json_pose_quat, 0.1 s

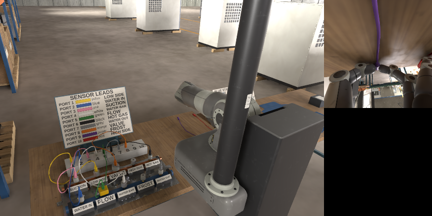R 355 -390 9, -62 0 -78, -17 -98 13, 6, tips 0 -18 158, 30 121 161, 0 12 161, -30 114 166. Base. Camera -367 541 898, 76 -47 -45, -51 -86 3
{"arm": {"position": [0.355, -0.390, 0.009], "rotation": [0.037, 0.939, -0.101, -0.327], "gripper": 0.006, "thumb": [0.000, -0.018, 0.158], "index": [0.030, 0.121, 0.161], "middle": [0.000, 0.012, 0.161], "ring": [-0.030, 0.114, 0.166]}, "base": [0.000, 0.000, 0.000]}

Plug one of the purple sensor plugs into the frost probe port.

{"arm": {"position": [0.354, -0.389, 0.008], "rotation": [0.032, 0.939, -0.100, -0.329], "gripper": 0.000, "thumb": [0.000, -0.001, 0.148], "index": [0.030, 0.110, 0.170], "middle": [0.000, -0.015, 0.142], "ring": [-0.030, 0.106, 0.171]}}
